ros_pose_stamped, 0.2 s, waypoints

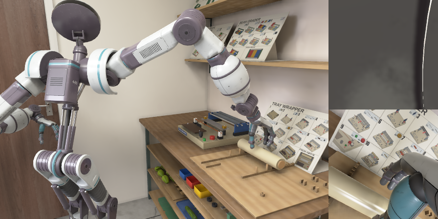R 169 -958 930, 0 0 -100, 60 -80 0, 71, tips 21 12 153, 33 104 154, 9 104 154. L 154 341 844, -36 -28 -89, -25 95 -19, 93, tips 21 -1 153, 30 -115 154, 6 -115 154. Base. Camera -1045 -810 1397, 93 27 -24, 28 -96 -2
right_pose: {position: {x: 0.1685, y: -0.9577, z: 0.9301}, orientation: {x: -0.949, y: -0.314, z: -0.001, w: 0.001}}
right_gripper: {position: 0.0711}
right_thumb: {thumb_x: 0.0209, thumb_y: 0.0124, thumb_z: 0.1532}
right_index: {index_x: 0.0334, index_y: 0.1040, index_z: 0.1545}
right_middle: {middle_x: 0.0091, middle_y: 0.1039, middle_z: 0.1544}
left_pose: {position: {x: 0.1543, y: 0.3406, z: 0.8444}, orientation: {x: 0.105, y: -0.966, z: 0.122, w: 0.202}}
left_gripper: {position: 0.0930}
left_thumb: {thumb_x: 0.0215, thumb_y: -0.0014, thumb_z: 0.1531}
left_index: {index_x: 0.0298, index_y: -0.1148, index_z: 0.1545}
left_middle: {middle_x: 0.0060, middle_y: -0.1146, middle_z: 0.1544}
base: {forward: 0.0000, left: 0.0000, turn_left: 0.000}

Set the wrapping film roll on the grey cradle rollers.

right_pose: {position: {x: 0.1685, y: -0.9577, z: 0.9101}, orientation: {x: -0.949, y: -0.314, z: 0.000, w: 0.001}}
right_gripper: {position: 0.0715}
right_thumb: {thumb_x: 0.0211, thumb_y: 0.0123, thumb_z: 0.1532}
right_index: {index_x: 0.0333, index_y: 0.1039, index_z: 0.1543}
right_middle: {middle_x: 0.0090, middle_y: 0.1039, middle_z: 0.1544}
left_pose: {position: {x: 0.1542, y: 0.3403, z: 0.8445}, orientation: {x: 0.105, y: -0.966, z: 0.122, w: 0.202}}
left_thumb: {thumb_x: 0.0217, thumb_y: -0.0016, thumb_z: 0.1527}
left_index: {index_x: 0.0298, index_y: -0.1146, index_z: 0.1541}
left_middle: {middle_x: 0.0059, middle_y: -0.1148, middle_z: 0.1544}
base: {forward: -0.0002, left: 0.0001, turn_left: 0.000}
